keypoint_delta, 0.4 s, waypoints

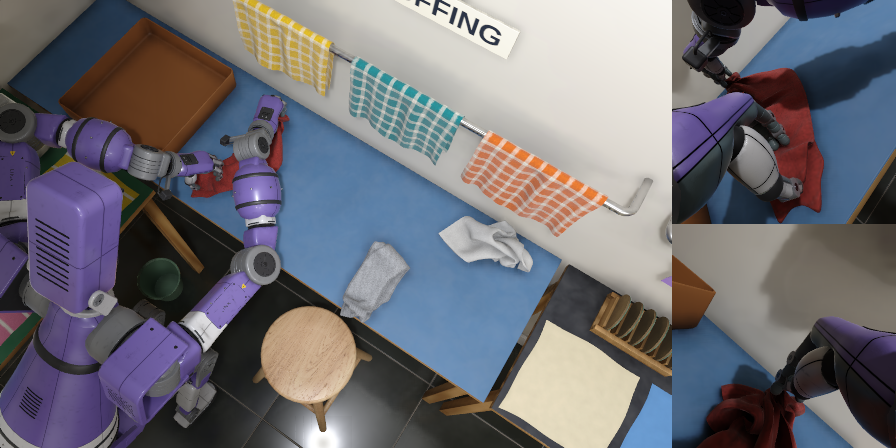R -161 1299 825, 12 88 45, 22 -47 85, 0, tips 10 53 121, 20 40 121, 4 56 128, -13 47 122. L -334 1327 625, 0 100 0, -85 1 -53, 45, tips 15 -18 125, 21 -77 125, 4 -79 125, -12 -76 122. Base. Camera 2126, 1 93 35, 100 -1 0

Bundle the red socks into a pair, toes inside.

R500500500t509527484i498488493m501484491r500500500 L495500497519500510483500488t501484497i500509499m500504499r500502500 B500500500
